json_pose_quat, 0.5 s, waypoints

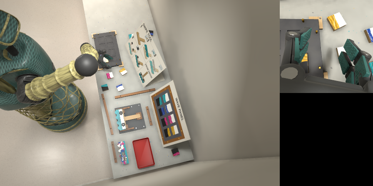R 601 -5 86, 61 -22 -76, -34 -94 0, 70. Base. Camera 552 -790 1601, 14 30 -94, 97 -24 7
{"arm": {"position": [0.601, -0.005, 0.086], "rotation": [0.058, 0.925, -0.163, 0.339], "gripper": 0.070}, "base": [0.000, 0.000, 0.000]}

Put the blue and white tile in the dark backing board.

{"arm": {"position": [0.629, -0.115, 0.085], "rotation": [0.148, 0.844, -0.419, 0.300]}}
